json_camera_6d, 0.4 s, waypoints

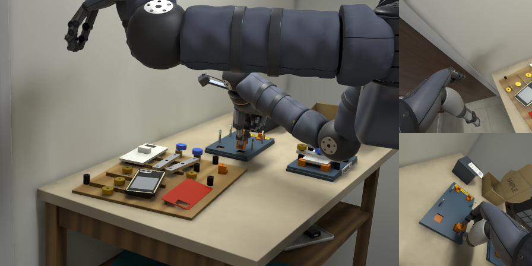R 120 20 1791, -5 96 29, 48 -23 85, 7, tips 16 31 124, 16 61 125, 7 45 62, -10 43 56, -22 42 51. L -177 -163 1262, -6 96 29, 95 14 -28, 96, tips 15 12 123, 21 -106 124, 4 -106 125, -13 -107 122, -28 -104 102. Base. Camera 578, 6 -96 -29
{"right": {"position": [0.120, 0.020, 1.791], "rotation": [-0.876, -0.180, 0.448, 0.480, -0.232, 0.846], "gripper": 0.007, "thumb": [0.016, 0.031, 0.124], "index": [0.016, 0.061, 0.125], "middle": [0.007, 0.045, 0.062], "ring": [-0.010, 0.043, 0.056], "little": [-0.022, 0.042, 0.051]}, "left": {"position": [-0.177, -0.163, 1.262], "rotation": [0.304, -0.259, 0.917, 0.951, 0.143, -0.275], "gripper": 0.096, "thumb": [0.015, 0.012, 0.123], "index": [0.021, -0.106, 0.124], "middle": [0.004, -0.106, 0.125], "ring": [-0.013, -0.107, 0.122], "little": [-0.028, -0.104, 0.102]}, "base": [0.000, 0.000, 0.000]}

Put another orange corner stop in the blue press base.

{"right": {"position": [0.117, 0.020, 1.791], "rotation": [-0.865, -0.058, 0.498, 0.486, -0.343, 0.804], "gripper": 0.000, "thumb": [0.016, 0.042, 0.121], "index": [0.017, 0.051, 0.122], "middle": [0.007, 0.045, 0.062], "ring": [-0.010, 0.042, 0.056], "little": [-0.021, 0.041, 0.051]}, "left": {"position": [-0.177, -0.162, 1.262], "rotation": [0.304, -0.259, 0.917, 0.951, 0.143, -0.275], "gripper": 0.096, "thumb": [0.015, 0.012, 0.123], "index": [0.021, -0.106, 0.124], "middle": [0.004, -0.106, 0.125], "ring": [-0.013, -0.107, 0.122], "little": [-0.028, -0.104, 0.102]}, "base": [0.000, 0.000, 0.000]}
